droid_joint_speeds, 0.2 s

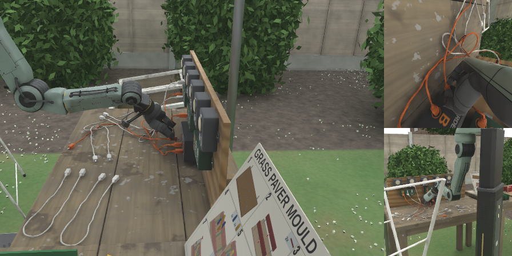R joints 36 20 79 27 -64 -122, 660 -336 36, 49 -59 -64, 49 80 -35, 2, tips 19 40 129, 24 68 132, 8 54 75, -13 53 66. Torso joints 659. Base. Camera -85 -1376 613, 58 72 -38, 79 -62 3

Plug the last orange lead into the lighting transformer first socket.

[0.00, 0.07, -0.11, 0.01, 0.03, -0.02, 1.00, 0.000, 0.000, 0.000, 0.000, 0.000, 0.000, 0.000, 0.000, 0.000, 0.000, 0.000, 0.000, 0.000, 0.000, 0.000, 0.00]
